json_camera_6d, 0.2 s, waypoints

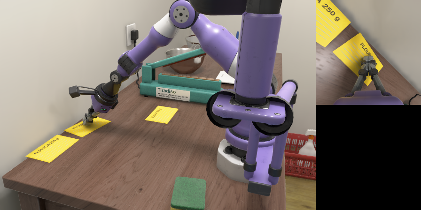R -217 48 959, -55 61 57, -31 -78 54, 0. Camera 436, 1 -92 -39
{"arm": {"position": [-0.217, 0.048, 0.959], "rotation": [-0.774, -0.124, -0.621, -0.310, -0.782, 0.542], "gripper": 0.000}}

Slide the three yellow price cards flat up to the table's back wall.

{"arm": {"position": [-0.233, 0.049, 0.965], "rotation": [-0.750, -0.136, -0.647, -0.308, -0.794, 0.524], "gripper": 0.001}}
